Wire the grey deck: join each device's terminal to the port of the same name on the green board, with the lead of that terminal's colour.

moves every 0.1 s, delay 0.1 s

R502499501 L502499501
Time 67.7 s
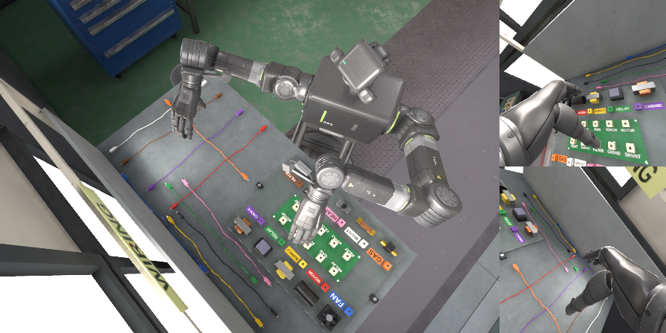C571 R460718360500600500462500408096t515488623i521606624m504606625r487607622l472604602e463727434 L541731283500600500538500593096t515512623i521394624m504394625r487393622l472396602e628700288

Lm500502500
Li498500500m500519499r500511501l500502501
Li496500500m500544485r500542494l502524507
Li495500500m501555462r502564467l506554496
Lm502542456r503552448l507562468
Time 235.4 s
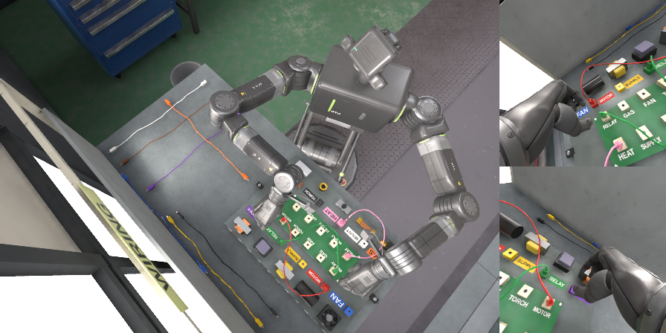C571 R518761288505600495430500428016t515525624i515569626m506543574r490541566l478540559e482712372 L581761244496600505574500567016t515475624i515431626m506456574r490460566l478461560e666737296

R466490549512501511500l501500501 L477491529489499489500
R465495549512501512500e488494526 L475494530488499488500e473486496
R466498549513501512500 L474498531488499488500
R469500546512500511500 L476500530489499489500
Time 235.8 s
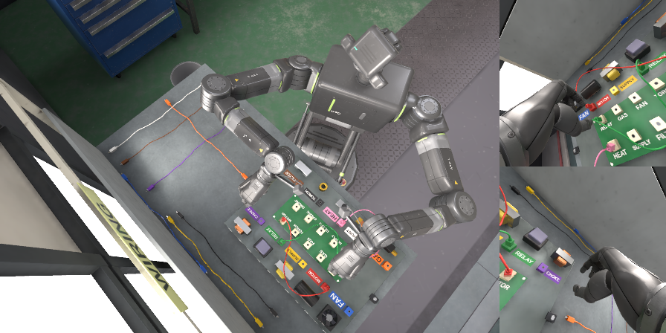C571 R504756309490599511430500429016t515525624i515569626m506543574r490540566l479539560e476708384 L572756254511599489573499568016t515475624i515431626m506456574r490460566l478461560e659731294

R473500541511500510500 L479501526491500490500
R481501529508500508500 L486500518493500493500
R490500516 L492501511496500496500
R497500506502501502500
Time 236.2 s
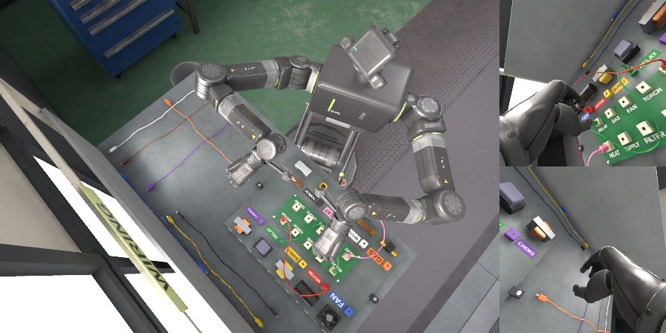C571 R492756325477594525429501429016t515525624i515569626m506543574r490540566l479539560e472708395 L564756264525594476573499569016t515475624i515431626m506456574r490460566l478461560e648727294

hold
hold
hold
hold
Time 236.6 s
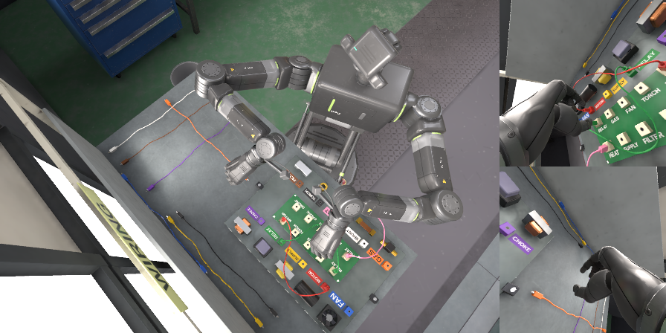C571 R491756327475593527429501430016t515525624i515569626m506543574r490540566l479539560e472708395 L563756265526593475572499569016t515475624i515431626m506456574r490460566l478461560e647727294

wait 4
B499497500
B495489500
B490478500
R499500504 B484466501
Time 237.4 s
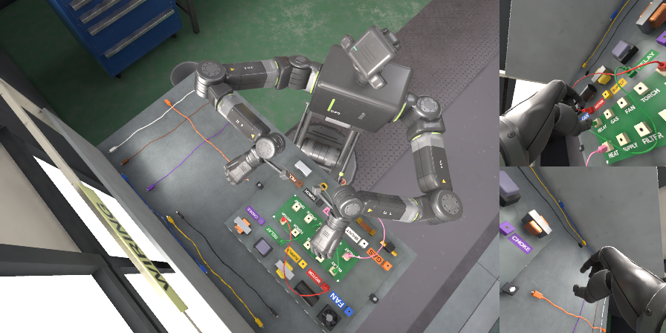C571 R491756327475593527429501430016t515525624i515569626m506543574r490540566l479539560e471708396 L563756265526593475572499569016t515475624i515431626m506456574r490460566l478461560e646727295

L498498504 B479455501
B476447500
B473443500
B472440500
